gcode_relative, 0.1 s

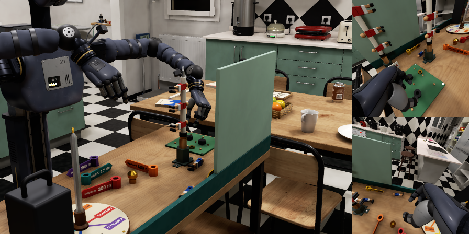R 561 -130 293, 7 40 -91, 98 -17 0, 17, tips 15 24 124, 15 70 125, 7 44 74, -10 40 66, -21 39 60. L 494 343 77, -13 -37 -92, -94 34 0, 21, tips 15 -21 124, 15 -72 126, 6 -43 75, -10 -40 66, -22 -39 59. Base. Camera 1373 -966 600, -56 77 -30, 81 59 0

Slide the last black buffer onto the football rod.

T1 G91 G1 X0.0 Y0.0 Z0.0 A0.0 B0.0 C0.0 S17.2
T2 G91 G1 X-0.5 Y1.6 Z-2.7 A-0.1 B0.1 C-0.7 S21.9
